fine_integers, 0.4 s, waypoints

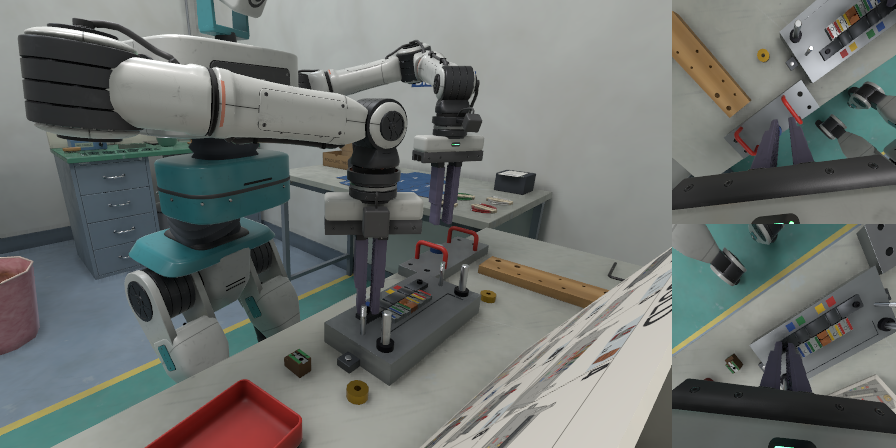R 474 -113 59, 0 0 -100, 79 61 0, 9. L 478 180 119, 0 0 -100, -64 -77 0, 18. Base. Camera 699 -528 344, -53 78 -32, 82 57 1
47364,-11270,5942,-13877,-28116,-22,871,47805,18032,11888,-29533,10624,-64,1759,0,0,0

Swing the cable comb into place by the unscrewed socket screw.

47435,-11321,5860,-24150,-20053,-45,1870,47836,18017,11862,-29532,10625,-59,1759,4,-3,0
